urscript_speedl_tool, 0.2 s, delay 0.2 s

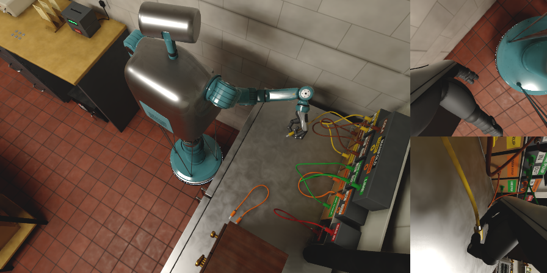R 384 1173 493, -56 77 -30, 47 0 -88, 4, tips 18 33 106, 18 59 108, 6 45 63. L -303 1625 875, -41 66 -63, -26 -75 -61, 96, tips 15 12 123, 21 -106 124, 4 -106 125. Base. Camera 2282, -4 92 39, 100 5 0

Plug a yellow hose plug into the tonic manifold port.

speedl(in_tool([0.078, -0.109, -0.066, -0.10, 0.00, -0.12]), a=5) # right
rq_move(255) # right
set_thumb([0.000, 0.000, 0.000]) # right
set_index([0.000, 0.000, 0.000]) # right
set_middle([0.000, 0.000, 0.000]) # right
speedl(in_tool([0.000, 0.000, 0.000, 0.00, 0.00, 0.00]), a=5) # left
rq_move(0) # left
set_thumb([0.000, 0.000, 0.000]) # left
set_index([0.000, 0.000, 0.000]) # left
set_middle([0.000, 0.000, 0.000]) # left
set_base([-0.062, -0.022, -0.16])
